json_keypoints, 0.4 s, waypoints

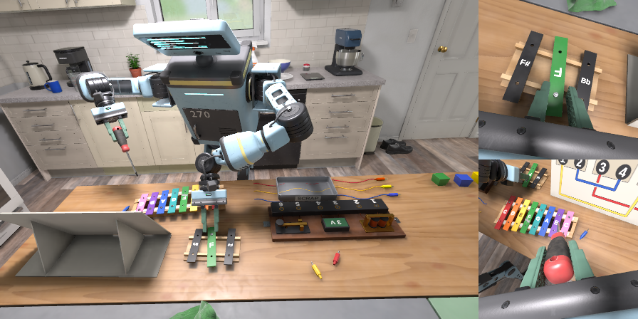R 409 -250 262, 41 50 -76, 77 -64 -1, 32. L 584 149 51, 62 17 -77, 26 -97 0, 26. Base. Camera 1067 397 637, -81 -23 -53, -24 97 -5
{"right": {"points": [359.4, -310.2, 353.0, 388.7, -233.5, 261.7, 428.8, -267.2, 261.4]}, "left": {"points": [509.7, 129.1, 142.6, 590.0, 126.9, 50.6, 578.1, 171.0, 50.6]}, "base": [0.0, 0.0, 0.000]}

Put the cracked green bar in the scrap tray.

{"right": {"points": [359.1, -310.4, 353.0, 400.8, -244.0, 261.6, 416.4, -257.1, 261.5]}, "left": {"points": [478.8, 91.4, 195.6, 560.4, 89.4, 104.2, 546.4, 137.4, 104.2]}}
